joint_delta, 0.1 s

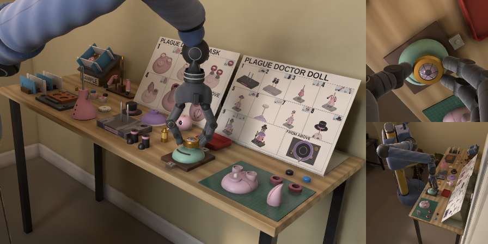R joints 53 134 -68 128 -69 15 167, 185 -759 69, 0 0 -100, 26 -97 0, 45, tips 0 -34 177, 15 33 178, -15 33 178. Torso joints 508. Base. Camera -953 -822 559, 93 7 -36, 10 -99 5

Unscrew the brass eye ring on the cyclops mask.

R495501500500503503435492t500503500i500496500m500497500 B500500500
